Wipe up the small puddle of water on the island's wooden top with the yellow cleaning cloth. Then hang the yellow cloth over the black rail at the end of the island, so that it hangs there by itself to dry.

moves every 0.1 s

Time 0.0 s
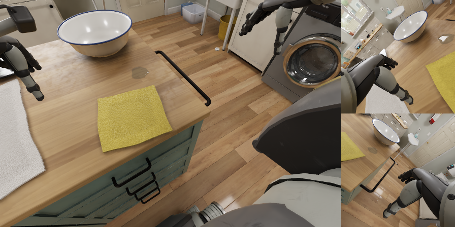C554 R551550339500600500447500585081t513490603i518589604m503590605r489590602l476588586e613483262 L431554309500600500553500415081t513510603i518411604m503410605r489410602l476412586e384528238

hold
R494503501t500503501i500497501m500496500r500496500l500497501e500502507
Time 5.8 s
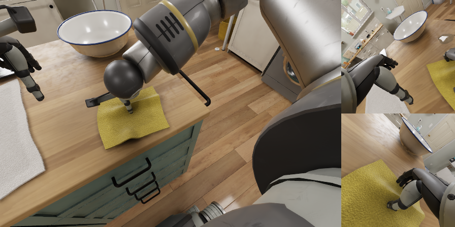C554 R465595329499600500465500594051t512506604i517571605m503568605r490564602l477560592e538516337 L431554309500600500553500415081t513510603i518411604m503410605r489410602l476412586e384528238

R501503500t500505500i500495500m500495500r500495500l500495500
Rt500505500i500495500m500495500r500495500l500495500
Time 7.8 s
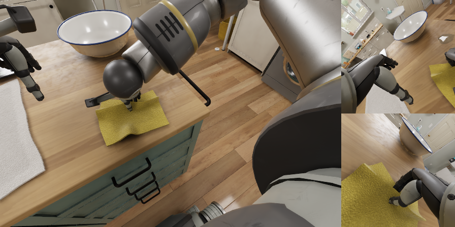C554 R465595329500600501465499594021t512515605i518548606m503550606r489539602l476540592e538516337 L431554309500600500553500415081t513510603i518411604m503410605r489410602l476412586e384528238

Ri500494500
Ri500493499
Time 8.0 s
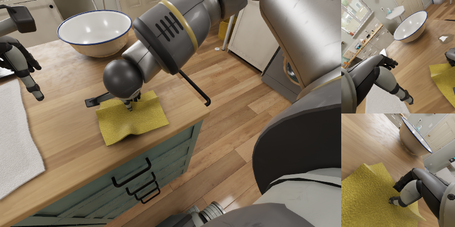C554 R465595329500600501465499594020t512515605i518546607m504550606r489539602l476540592e538516337 L431554309500600500553500415081t513510603i518411604m503410605r489410602l476412586e384528238

Ri500492498
R501503499t500512498i499495498r500501500l500502500
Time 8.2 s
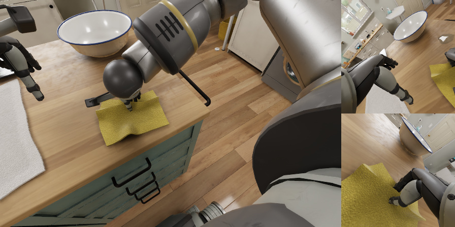C554 R465595329500600500465500594018t512516605i518542605m504550606r489539602l476540592e538516337 L431554309500600500553500415081t513510603i518411604m503410605r489410602l476412586e384528238

Rt501520496i499493497m500495498l500501500
Rt502526493i499492496m500493497
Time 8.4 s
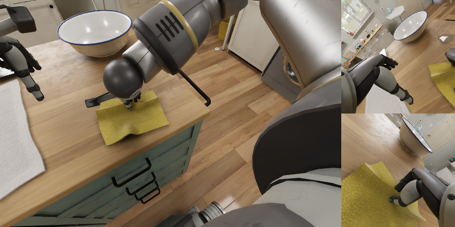C554 R465595328500600500465500594012t512519605i517536603m503551606r489540603l476541592e538516337 L431554309500600500553500415081t513510603i518411604m503410605r489410602l476412586e384528238

Rt502527492i499493497m500492497r500499500
R500504501t502526492m500492497r500498499l501499500
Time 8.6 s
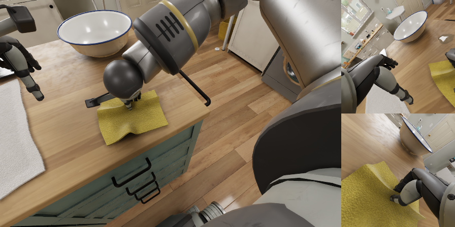C554 R465595328500600500465500594008t512521605i517536603m503548605r489540602l476541592e538516337 L431554309500600500553500415081t513510603i518411604m503410605r489410602l476412586e384528238

Ri500494497
Rm500496499
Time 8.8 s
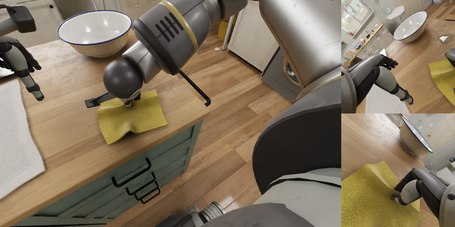C554 R465595328500600500465500594004t511524604i515539604m503543603r489539602l477540592e538517337 L431554309500600500553500415081t513510603i518411604m503410605r489410602l476412586e384528238

Rt503522493i501490496
hold
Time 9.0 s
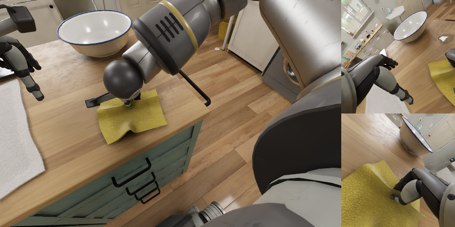C554 R465595329500600500465500594002t512526604i517540605m503542603r489539602l477540592e538517337 L431554309500600500553500415081t513510603i518411604m503410605r489410602l476412586e384528238

Rt503521493m500498500
Rt503522493i499489495
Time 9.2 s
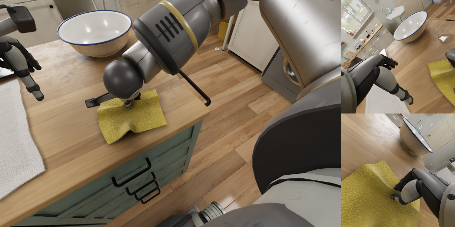C554 R465595329500600500465500594002t512526604i517540605m503542604r489539602l477540592e538517337 L431554309500600500553500415081t513510603i518411604m503410605r489410602l476412586e384528238

hold
R500503506500501500500t503522492i498488494m501497499
